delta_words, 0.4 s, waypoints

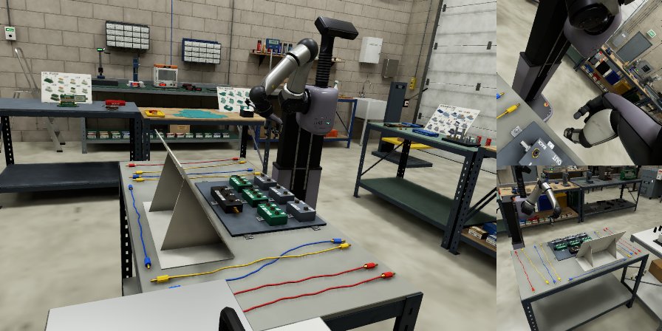R 119 286 1404, -6 99 13, 90 0 43, 11, tips 12 23 105, 13 56 105, 5 37 62, -8 34 55. Base. Camera 503, 2 29 96, 100 -8 0

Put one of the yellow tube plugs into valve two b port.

R left 18 down 23 away 55 tipnear 8 ccw 34 tipright 8 open 1t500499500i499500501m500500500r500500500
